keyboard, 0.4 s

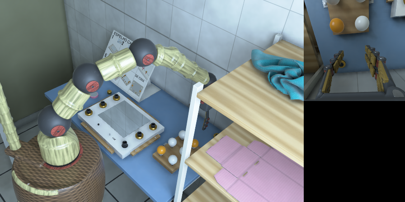R 302 1186 1190, -1 100 0, -66 0 76, 64. Base. Camera 1307, 3 66 75, 100 -5 0

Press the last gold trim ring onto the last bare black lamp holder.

> d87 f21 w9 e9
